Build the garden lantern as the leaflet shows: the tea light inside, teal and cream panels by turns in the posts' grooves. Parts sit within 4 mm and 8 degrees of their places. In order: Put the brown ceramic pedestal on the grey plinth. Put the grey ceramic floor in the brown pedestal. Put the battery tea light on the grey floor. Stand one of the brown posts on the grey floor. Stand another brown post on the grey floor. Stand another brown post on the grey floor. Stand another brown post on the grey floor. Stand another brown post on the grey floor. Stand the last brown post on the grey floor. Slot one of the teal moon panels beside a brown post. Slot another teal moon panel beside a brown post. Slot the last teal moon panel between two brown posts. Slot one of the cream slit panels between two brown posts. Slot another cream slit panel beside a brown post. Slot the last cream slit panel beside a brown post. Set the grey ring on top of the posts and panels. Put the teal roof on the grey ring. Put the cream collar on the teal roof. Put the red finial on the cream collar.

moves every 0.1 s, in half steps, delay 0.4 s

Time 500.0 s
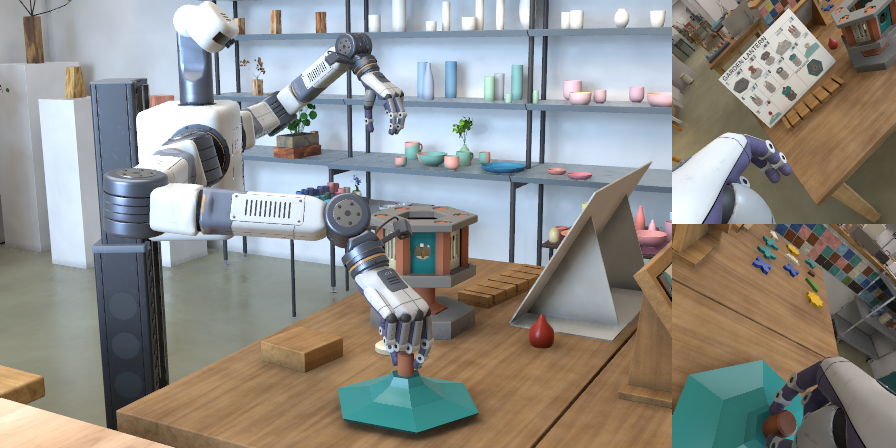C512 R523620567500600500568500427007t513532624i521561625m506545563r490543556l478542551e423564589 L526561807500600500427500569057t516490624i524417626m506417625r490459566l479461560e456556868

hold
R497486497
R497470497
R498442500498498500500t514541477e495508503
R502412507499496498500
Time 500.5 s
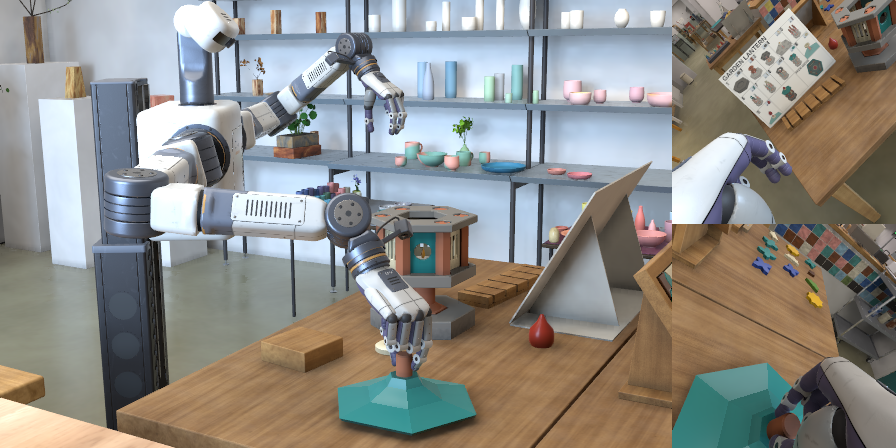C512 R524620567500600500567500426006t511532623i517561625m506545563r490543556l478542551e423564589 L526561807500600500427500569057t516490624i524417626m506417625r490459566l479461560e456556868

R504388517499494498500
R505374530500492500500
R507382547500490502500t498531482i507467480
R507412562500488502500t493517491i504480487
R511434571500488502500t487482511i497516509m500499512r500497510l501497509
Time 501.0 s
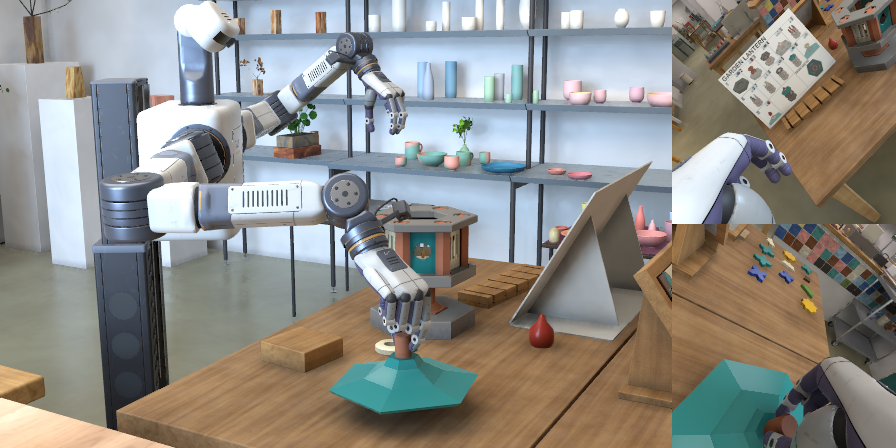C512 R523610566500600500568500427006t521532624i516561625m506545563r490543556l478542551e422565590 L527561806500600500427500569057t516490624i524417626m506417625r490459566l479461560e456556868

R508458551t487484510i497515508
R504480526i498511506r500498509
Rt487486506i499504503
R500502498t488489505
R500500498t490486504i499504502
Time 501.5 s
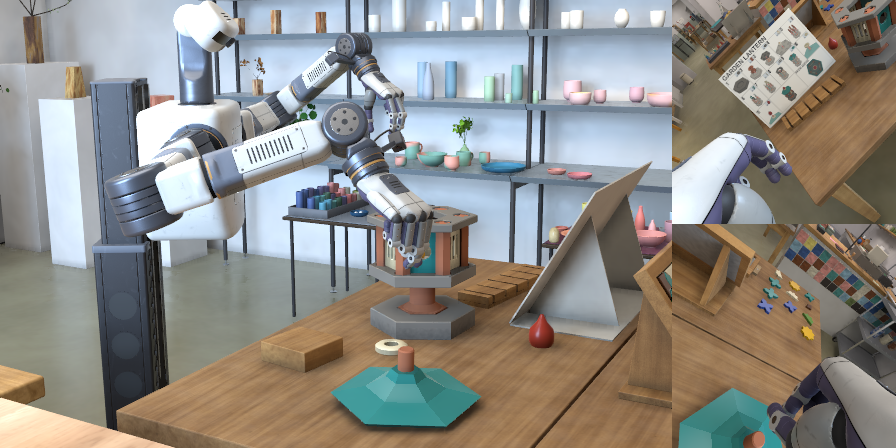C512 R525586580500600499575499434000t528554617i518547621m507543569r490541561l479540555e426563589 L526561807500600500427500569057t516490624i524417626m506417625r490459566l479461560e456556868

R500492500t489471503i497522502
R500480500t490468503i497529502
R498498491500496500500t492472502
R497530481500490500500
R493564471500480500500
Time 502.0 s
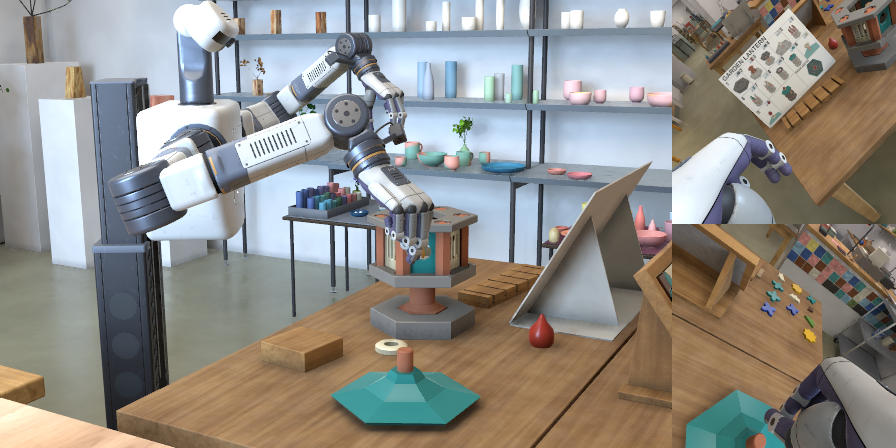C512 R525585581500600500575500434000t527550620i517550624m506544574r490540566l479539560e428562589 L526561807500600500427500569057t516490624i524417626m506417625r490459566l479461560e456556868

R492580467500474500500
R492584467500472500500i500499500
R493578471500472498500
R495566478502476499500t499501500i501499499
R495556480502482500500
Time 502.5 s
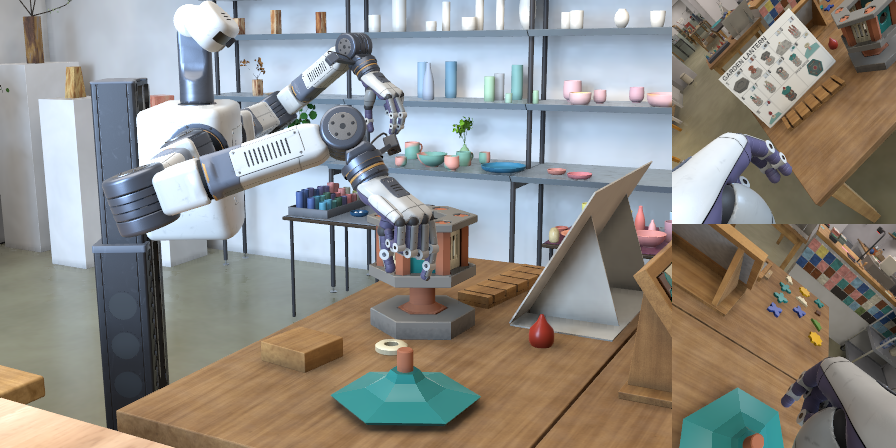C512 R525590578500600499581500441031t516516624i514579626m507544574r490540566l479539560e425563589 L526561807500600500427500569057t516490624i524417626m506417625r490459566l479461560e456556868

R498542485500488500500e493510502
R499532489
R500518494
hold
hold
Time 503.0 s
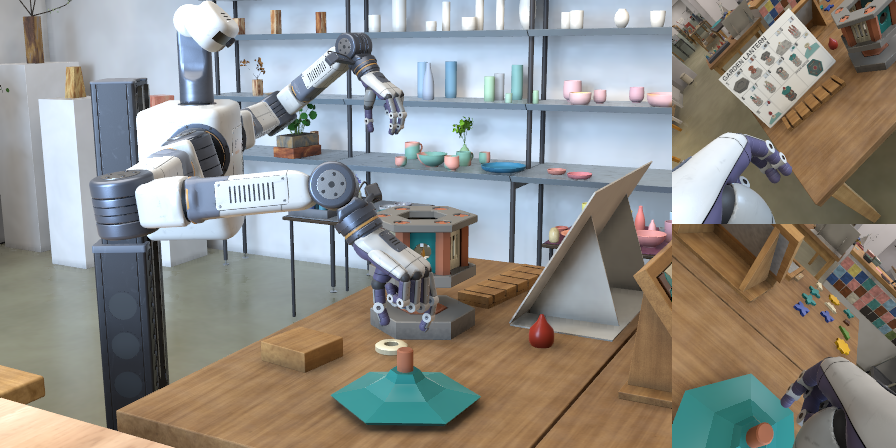C512 R523608571499600500591501458030t515516624i515577625m507544574r490540566l479539560e419565590 L526561807500600500427500569057t516490624i524417626m506417625r490459566l479461560e456556868

hold
R500510500t500505500i500495500
R500522500
R500530500i500495500
R502532500t500504500i500495500
R502528500i500495500
